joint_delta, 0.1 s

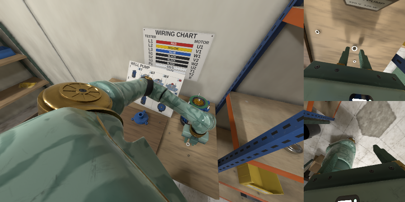R joints -10 43 -19 127 69 -114 81, 258 -288 -13, 0 -1 -100, -12 -99 1, 110. L joints 66 35 -89 105 92 -97 134, 403 133 39, 0 0 -100, 53 -85 0, 30. Torso joints 361. Base. Head 55 46. Camera 104 66 598, 40 57 -72, 82 -57 0

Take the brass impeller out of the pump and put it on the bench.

L559514504548577453543500 B500500500
